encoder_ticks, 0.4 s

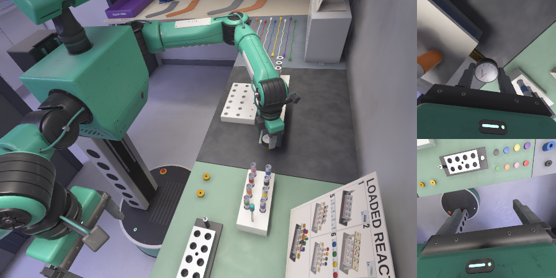R joints 11 93 17 120 -72 112 -147, 381 -480 321, 0 0 -100, 0 -100 0, 110. L joints 89 18 -95 83 -90 85 -84, 633 23 98, -1 0 -100, 51 -86 0, 48. Torso joints 642. Base. Camera 680 -546 748, -30 61 -74, 95 28 -15
2176,3110,2241,3409,1227,3326,380,110,3060,2247,968,2987,1022,3010,1088,48,642,0,0,2048

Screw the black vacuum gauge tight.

2174,3125,2244,3404,1238,3321,377,110,3076,2246,956,2987,1039,3007,957,38,636,0,0,2048
